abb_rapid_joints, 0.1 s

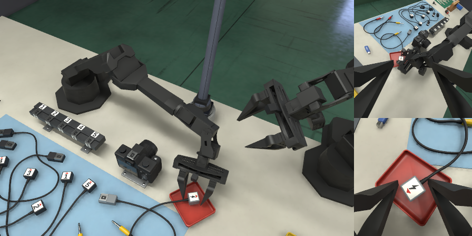R joints 75 55 46 -34 72 -97, 317 87 877, 56 1 -83, 2 -100 1, 51. L joints 49 -28 116 19 52 169, 243 177 1132, 22 -66 -72, -83 -51 21, 66. Camera 660 184 1623, -61 -26 -75, -38 92 -1
T_ROB_R: MoveAbsJ [75.5,54.5,46.5,-34.4,72.4,-97.3], vmax, fine, tool0;
T_ROB_R: g_MoveTo 50.5;
T_ROB_L: MoveAbsJ [49.2,-28.2,116.5,19.4,51.7,169.0], vmax, fine, tool0;
T_ROB_L: g_MoveTo 66.0;

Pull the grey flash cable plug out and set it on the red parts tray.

T_ROB_R: MoveAbsJ [75.7,54.5,44.2,-34.2,75.9,-99.2], vmax, fine, tool0;
T_ROB_R: g_MoveTo 65.9;
